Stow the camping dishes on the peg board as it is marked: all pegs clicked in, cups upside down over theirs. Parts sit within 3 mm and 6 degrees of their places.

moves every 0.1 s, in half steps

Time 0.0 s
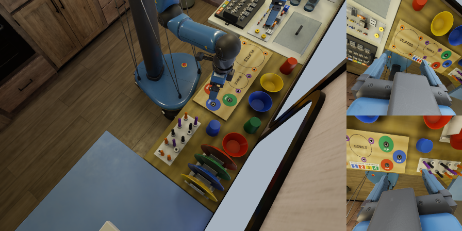C566 R539677359500600500464500407094e495642422 L605661439500600500464500407094e556626497

hold
B500498498
B501492494
B502484488
B503476483
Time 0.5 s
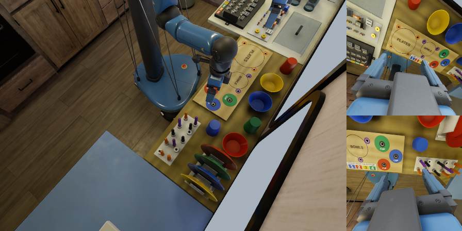C566 R535677354500600499462499408094e493642418 L602661432500600499462499408094e555626493

B503469477
B504462472
B504456467
B505452464
B505448461
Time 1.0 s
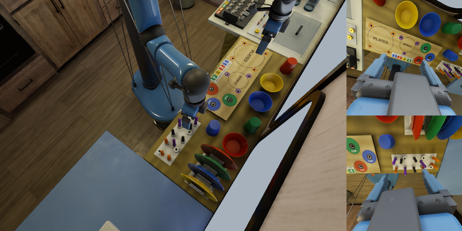C566 R510677326500600500451500413094e478642397 L586661395500600500451500413094e548626464

B505445459
B504443457
R498500499 B505442456
B505442456
B505443457
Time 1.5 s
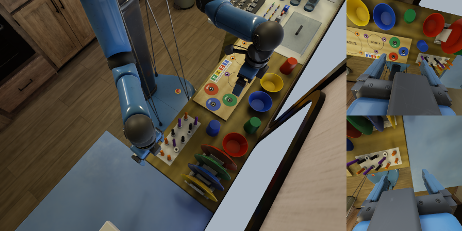C566 R475677296500600500438500421094e452642369 L561661352500600500438500421094e532626423

B504445459
B505449462
B504453465
B504458468
B504464473
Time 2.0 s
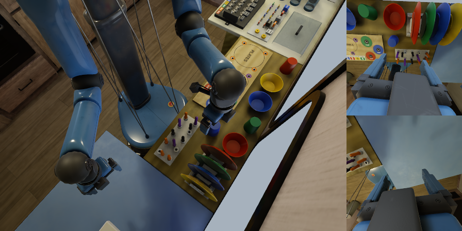C566 R435678271500600500427500432094e425642349 L528661314500600500427500432094e512626391

B503471478
B502478483
L503498505 B502486488
B501493494
hold
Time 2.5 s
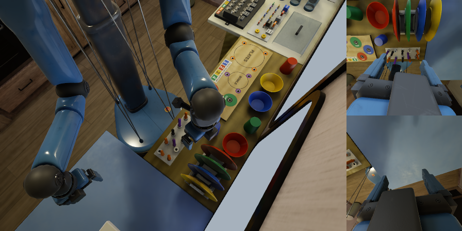C566 R421678265500600500424500435094e414642342 L517661303500600500424500435094e503626378

hold
hold
hold
hold
hold
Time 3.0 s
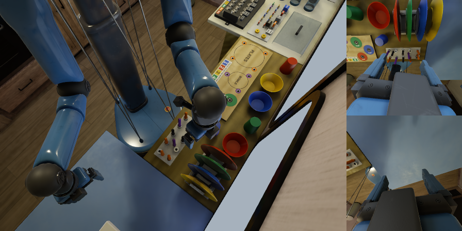C566 R422677266500600500424500435094e414642342 L518661304500600500424500435094e504626379

R500506500e500506500 L500506500e500506500
R501518502e500520500 L501520502e500520500
R501530502e500532500 L501530502e500532500
R500530500e500532500 L500528500e500532500
R500518500e500520500 L500516500e500520500
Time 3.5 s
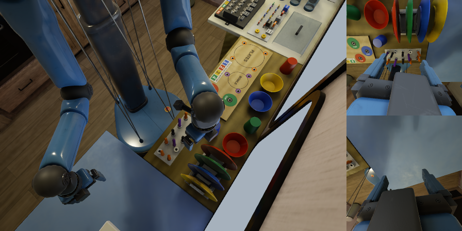C566 R422684266500600500424500435094e414647342 L518667304500600500424500435094e504632379

hold
L500500500
hold
hold
L499502504500500500460
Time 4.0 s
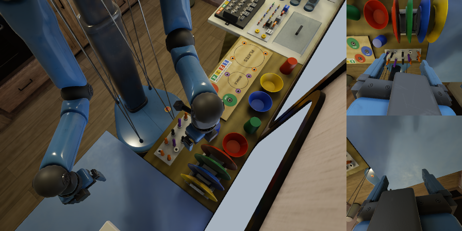C566 R422684266500600500424500435094e414648342 L518667304500600500424500435094e504633379

L496512518500504500460
L492524533500510500460
R500498500 L490540554500518500500
L485550570500522500460
L486556578500524500460
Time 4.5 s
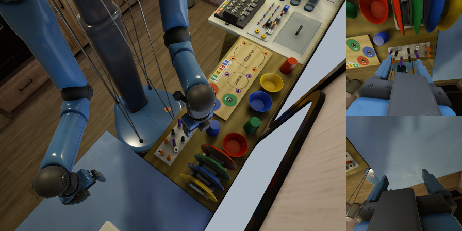C566 R422684266500600500424500435094e414648342 L515677317500600500415500447056e501640391

L484558581500524500471
L484560581500524500500
L484558581500524500500
L486556578502524499500
L486552572502522499500
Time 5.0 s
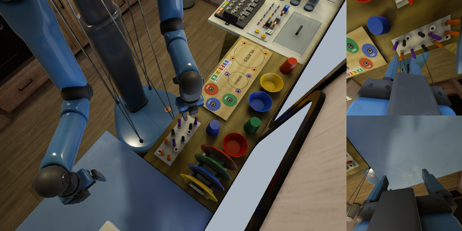C566 R422684266500600500424500435094e414648342 L511694339500600500405500468034e497649415

L488542555500518500500
L492530539500512500500
L497514519500506500500
L499504504
hold
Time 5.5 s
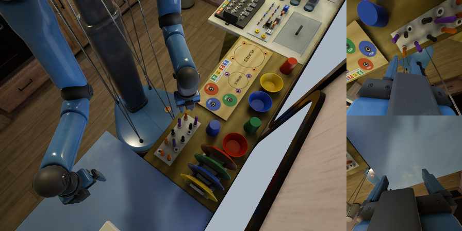C566 R422684266500600500424500435094e414648342 L509699347500600500403500476034e495650425

hold
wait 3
L501498502
hold
hold
hold
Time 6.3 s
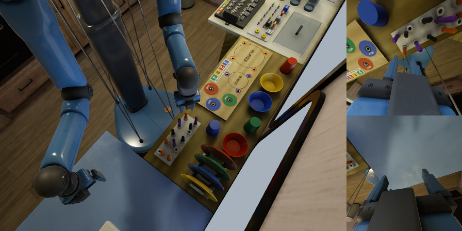C566 R422684266500600500424500435094e414648342 L509699347500600500403500476034e495650425

L502522499
L501544498
L499556498
L500560500
L501552502
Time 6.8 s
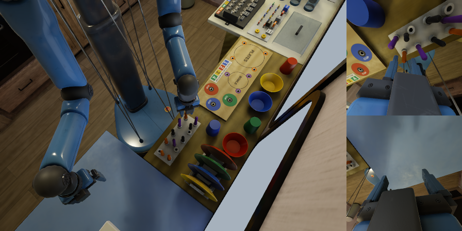C566 R422684266500600500424500435094e414648342 L509711347500600500403500476034e495650425

L500538500
L500518500
L500504500
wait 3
L500500500500500500466
hold
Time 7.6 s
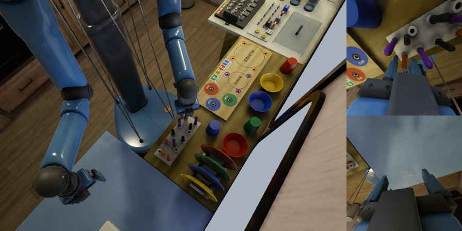C566 R422684266500600500424500435094e414648342 L509716347500600500403500476034e495650425

hold
hold
hold
hold
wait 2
L500480500
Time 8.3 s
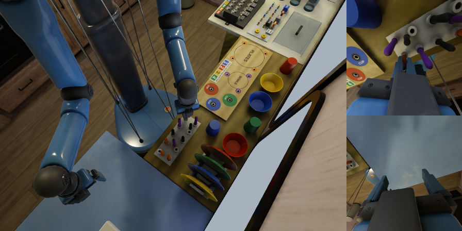C566 R422684266500600500424500435094e414648342 L509716346500600500403500476012e495650425

L503464505
L519464526500494500500
L538472550500488500500
L554484571500484500500
L563494583500480500500
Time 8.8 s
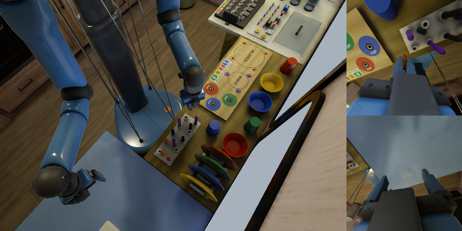C566 R422684265500600500424500435094e414648342 L517708356500600500405500468012e493650433

L568498585500478500500
L568498585502480499500
L569500587501480498500
L569500587501478498500
L569498587501478498500
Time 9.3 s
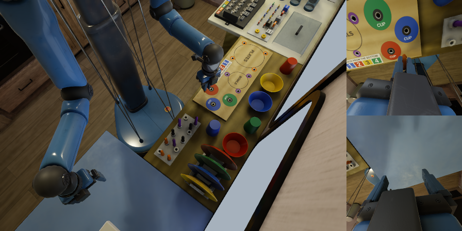C566 R422684266500600500424500435094e414648342 L534708378499600499413499451012e485649442

L569500587502480499500
L571500587502480499500
L569498587501478498500
L569498587501478498500
L571498587502480499500
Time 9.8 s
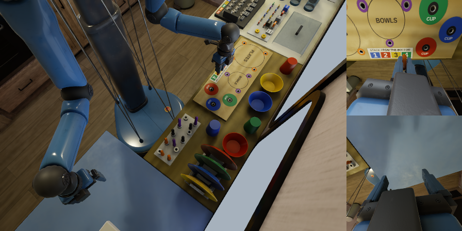C566 R422684266500600500424500435094e414648342 L554707405500600499426499433012e481649437

L571498587502480499500
L571500587502478499500
L571500587502478499500
L571498589502480499500
L571498589502480499500
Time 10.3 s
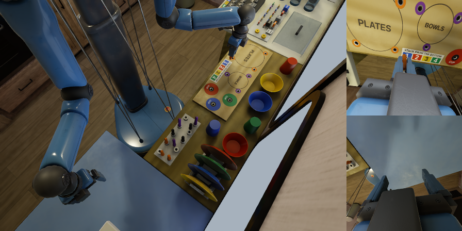C566 R422684266500600500424500435094e414648342 L571707426499600499439499421012e494650431

L571498587502478499500
L571498587502478499500
L569498587502480499500
L565498582502480499500
L559500573501482498500
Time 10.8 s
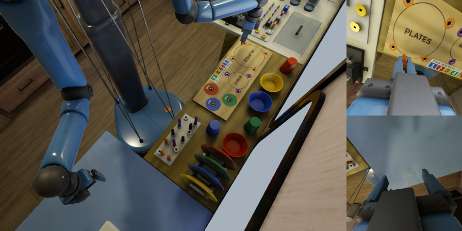C566 R422684266500600500424500435094e414648342 L592707452499600500458499409012e514648436

L538512548501490498500
L516522521500496500500
L503516505
hold
L499500498
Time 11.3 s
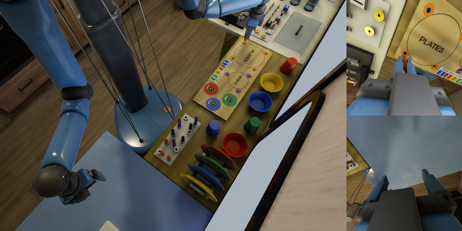C566 R422684266500600500424500435094e414648342 L597710459500600500463500407012e520646438

hold
hold
hold
L499504498
L499510496
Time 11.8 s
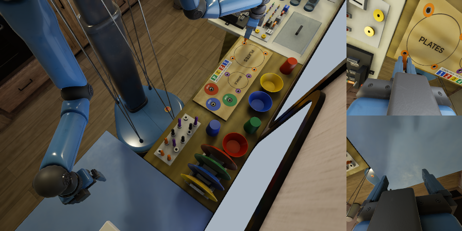C566 R422684266500600500424500435094e414648342 L597711459500600500463500407012e520646438

L499516496
L499518498
L498518501
L494518500
L493526498
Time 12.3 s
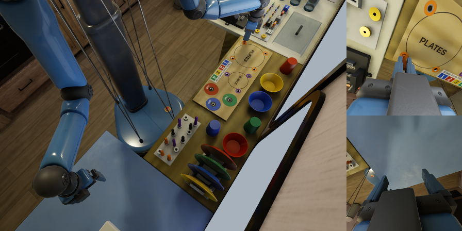C566 R422684266500600500424500435094e414648342 L597714458500600500463500407012e520646438

L491534496
L487540497
L484546496
L484548496
L486546495
